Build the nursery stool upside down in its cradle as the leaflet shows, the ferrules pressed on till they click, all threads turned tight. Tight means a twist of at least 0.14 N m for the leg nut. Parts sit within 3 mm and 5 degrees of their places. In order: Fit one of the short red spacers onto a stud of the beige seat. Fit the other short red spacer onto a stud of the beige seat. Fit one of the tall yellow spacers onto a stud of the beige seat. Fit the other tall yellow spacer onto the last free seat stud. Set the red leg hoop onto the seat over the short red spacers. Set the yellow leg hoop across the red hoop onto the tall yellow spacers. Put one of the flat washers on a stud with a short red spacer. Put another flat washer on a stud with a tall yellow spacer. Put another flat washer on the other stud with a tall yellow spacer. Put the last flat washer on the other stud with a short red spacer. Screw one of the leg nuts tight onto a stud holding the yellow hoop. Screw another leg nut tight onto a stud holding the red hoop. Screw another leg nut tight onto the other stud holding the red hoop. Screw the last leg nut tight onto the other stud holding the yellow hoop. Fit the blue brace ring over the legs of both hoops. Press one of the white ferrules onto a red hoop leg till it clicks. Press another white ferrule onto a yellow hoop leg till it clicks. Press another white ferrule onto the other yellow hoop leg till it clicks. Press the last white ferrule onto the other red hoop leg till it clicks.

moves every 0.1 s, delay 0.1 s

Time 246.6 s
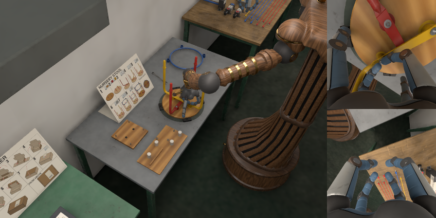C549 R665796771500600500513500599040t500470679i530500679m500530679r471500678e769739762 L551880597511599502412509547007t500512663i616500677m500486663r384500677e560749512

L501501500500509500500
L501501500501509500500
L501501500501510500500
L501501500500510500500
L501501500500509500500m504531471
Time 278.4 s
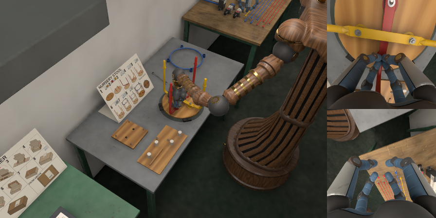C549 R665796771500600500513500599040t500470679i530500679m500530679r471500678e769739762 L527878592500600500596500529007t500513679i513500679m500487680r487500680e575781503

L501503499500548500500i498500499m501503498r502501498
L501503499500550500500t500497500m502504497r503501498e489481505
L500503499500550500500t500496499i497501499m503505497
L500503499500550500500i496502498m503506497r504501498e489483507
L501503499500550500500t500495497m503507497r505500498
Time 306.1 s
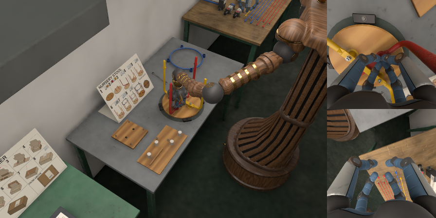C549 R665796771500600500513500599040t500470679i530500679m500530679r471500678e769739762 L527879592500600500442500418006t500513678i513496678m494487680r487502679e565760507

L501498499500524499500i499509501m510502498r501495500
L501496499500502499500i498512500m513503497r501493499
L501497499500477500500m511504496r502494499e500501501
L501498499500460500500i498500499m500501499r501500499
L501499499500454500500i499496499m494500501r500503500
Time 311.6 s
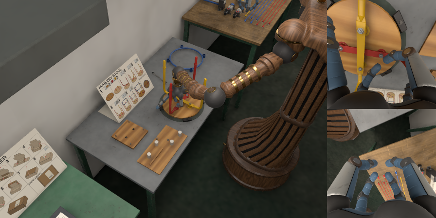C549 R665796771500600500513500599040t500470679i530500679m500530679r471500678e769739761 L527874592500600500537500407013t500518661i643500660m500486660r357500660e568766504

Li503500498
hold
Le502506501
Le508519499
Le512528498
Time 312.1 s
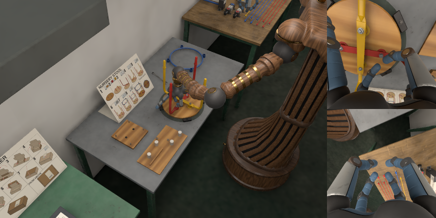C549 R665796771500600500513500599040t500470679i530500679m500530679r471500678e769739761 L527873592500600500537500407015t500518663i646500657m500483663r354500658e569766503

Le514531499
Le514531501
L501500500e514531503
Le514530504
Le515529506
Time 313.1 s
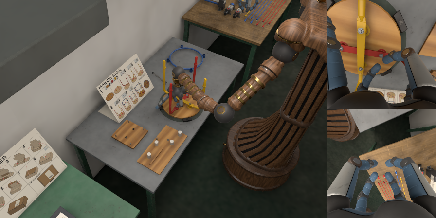C549 R665796771500600500513500599040t500470679i530500679m500530679r471500678e769739762 L527873592501600500537500407015t500518663i646500658m500483663r354500658e586798506

Le514525514
Le514523515
Le514522516
Le514521517
L500500500e513520518
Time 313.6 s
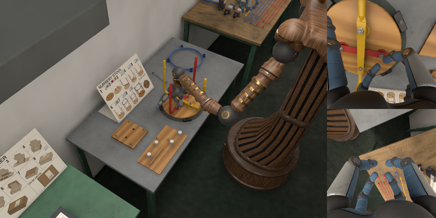C549 R665796771500600500513500599040t500470679i530500679m500530679r471500678e769739762 L527874592501600500537500407015t500518663i646500658m500483663r354500658e594812513

Le513518519
Le512517519
Le509512514
hold
hold
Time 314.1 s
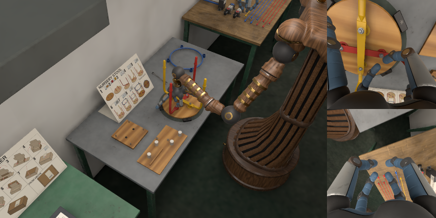C549 R665796771500600500513500599040t500470679i530500679m500530679r471500678e769739762 L527874592500600500537500407015t500518663i646500658m500483663r354500658e602822522

hold
L500505499499497497500
L500510499499493493500
L499511499499491492500
L499511499499492492500
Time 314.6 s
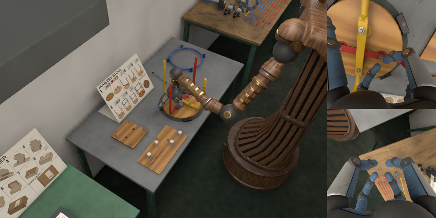C549 R665796771500600500513500599040t500470679i530500679m500530679r471500678e769739762 L527877592507600499543496410015t500518663i646500658m500483663r354500658e600822524

L500511499499495495500
L501511499
L501509499
L500506499
hold
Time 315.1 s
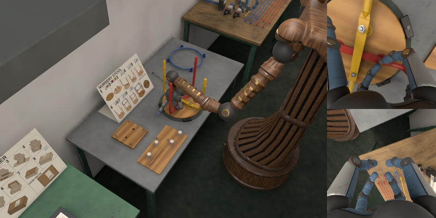C549 R665796771500600500513500599040t500470679i530500679m500530679r471500678e769739761 L527883592514599498549492413015t500518663i646500658m500483663r354500658e598821527

hold
L501500499
hold
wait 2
Lt500495500m500505500
L500499499
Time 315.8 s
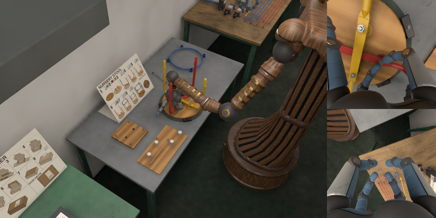C549 R665796771500600500513500599040t500470679i530500679m500530679r471500678e769739761 L527883592513599498548492413015t500517663i646500658m500483663r354500658e598822527

Lt500495500m500505500
Lt500497498m500506496r501500501
Lt500489490i497500503m500518484r506500505
Lt500482483i493500506m500529472r508500506
Lt500480482i491500508m500532468r508500506
Lt500480482i492500506m500533467r508500506
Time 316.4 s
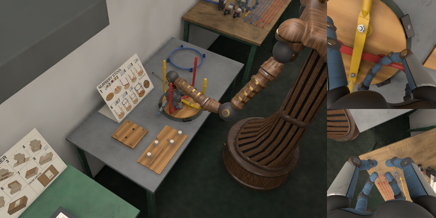C549 R665796771500600500513500599040t500470679i530500679m500530679r471500678e769739762 L527883592513599498548492413007t500513662i643500660m500486664r359500662e598821527

Li492500506m500531469r508500505
Li494500505r508500505
Lr508500505
Li499500500r508500505
Li498500501r508500504
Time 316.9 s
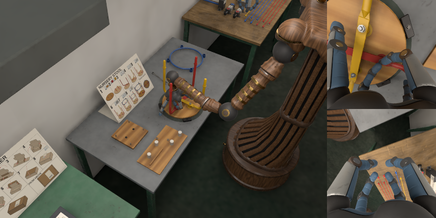C549 R665796771500600500513500599040t500470679i530500679m500530679r471500678e769739762 L527883592513599498548492413006t500513662i630500671m500487663r371500670e598821527

Li495500503r508500504
Li494500504r506500503
hold
Li498500501r504500502
hold
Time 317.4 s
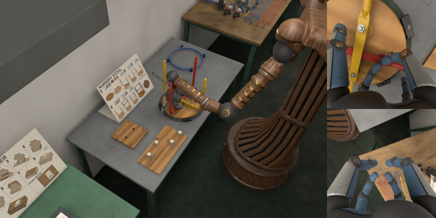C549 R665796771500600500513500599040t500470679i530500679m500530679r471500678e769739762 L527883592513599498548492413006t500513662i624500674m500487663r382500675e598821527

hold
Li507500495r487500492
Lr486500491
Li507500494r486500491
Li507500494r486500490
Li508500493r489500492
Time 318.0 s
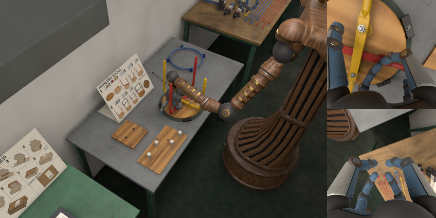C549 R665796771500600500513500599040t500470679i530500679m500530679r471500678e769739762 L527883592513599498548492413006t500513662i629500670m500487663r371500668e598821527

Li509500492
hold
hold
hold
L501500499500504500500
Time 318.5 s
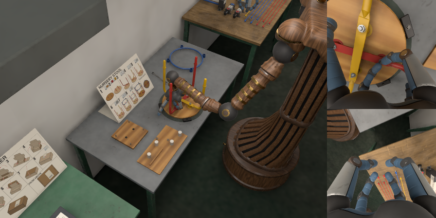C549 R665796771500600500513500599040t500470679i530500679m500530679r471500678e769739762 L527883592513599498548492413006t500513662i638500662m500487663r361500661e598821527

L501500499500508500500
L501500499500509500500
L501500499500509500500
L501500499500509500500
L501500499500509500500
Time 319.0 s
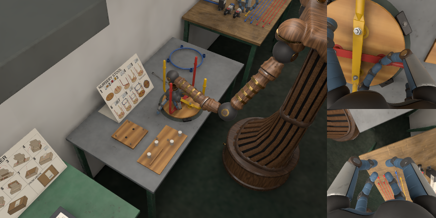C549 R665796771500600500513500599040t500470679i530500679m500530679r471500678e769739762 L527883592513599497537492407006t500513662i638500662m500487663r361500661e597820527

L501500499500509500500
L501500499500509500500
L501500499500509500500
L501500499500509500500
L501500499500509500500
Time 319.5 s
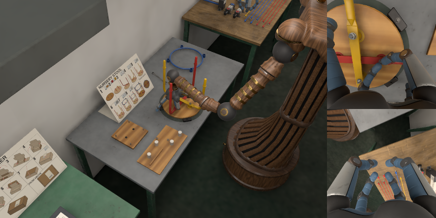C549 R665796771500600500513500599040t500470679i530500679m500530679r471500678e769739761 L527883592512599494520492402006t500513662i638500662m500487663r361500661e596819526

L501500499500509500500e494494497
L501500499500509500500
L501500499501509500500
L501500499501509500500
L501500499500509500500
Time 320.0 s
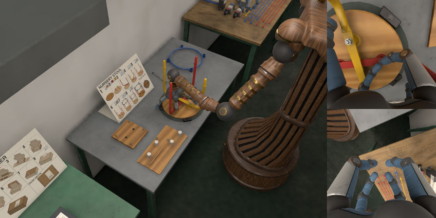C549 R665796771500600500513500599040t500470679i530500679m500530679r471500678e769739761 L527883592511599493503492400006t500513662i638500662m499487663r361500661e594817524

L501500499500509500500
L501500499500510500500
L501500499500510500500
L501500499500509500500
L501500499500509500500
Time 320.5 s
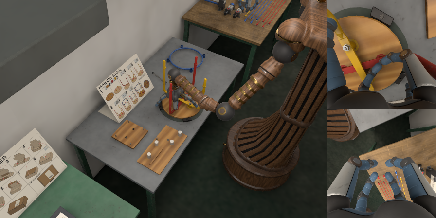C549 R665796771500600500513500599040t500470679i530500679m500530679r471500678e769739761 L527883592509599491485492401006t500513662i638500662m499487663r361500661e592815523

L501500499500509500500i505501497
L501500499500509500500i504500498
L501500499500509500500i502500499
L501500499500510500500i499500501
L501500499500510500500
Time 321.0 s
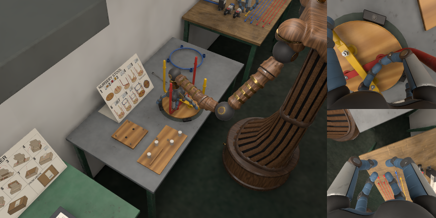C549 R665796771500600500513500599040t500470679i530500679m500530679r471500678e769739761 L527883592508599489469492405006t500513662i642500660m499487663r361500661e591813522

L501500499500509500500
L500500499500509500500
L500500499500509500500
L500500499501509500500
L500500499501510500500
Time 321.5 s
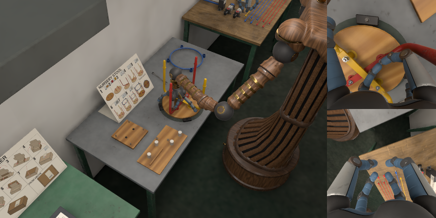C549 R665796771500600500513500599040t500470679i530500679m500530679r471500678e769739762 L527883592506599488453492412007t500513663i641500660m498487663r361500661e590812520

L500500499500510500500
L500501499500509500500
L500501499500509500500e494493498
L500501499500510500500
L500501499500510500500
